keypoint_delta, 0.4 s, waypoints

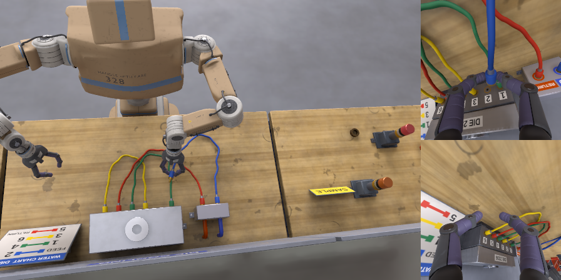R -455 1286 268, 33 91 -24, 58 0 81, 31, tips 0 -24 146, 0 23 146. L 19 1311 273, -1 91 -42, 97 -8 -21, 14, tips 0 16 145, 0 -15 145. Base. Camera 1426, 14 94 31, 99 -14 0

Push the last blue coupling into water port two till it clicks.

R500500500t500500500i500500500 L440536440501489486527484468t500475487i500536478 B500500500
